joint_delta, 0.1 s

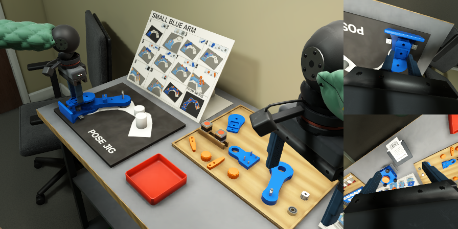R joints 111 71 -87 131 -69 103 -99, 526 -329 300, 0 0 -100, 32 95 0, 110. L joints 109 84 -112 128 89 -85 42, 555 461 78, 0 -1 -100, 3 100 -1, 34. Torso joints 609. Base. Camera 161 -435 663, 56 59 -58, 73 -68 1

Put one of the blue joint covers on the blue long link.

L495499498499495505501466 B500500500
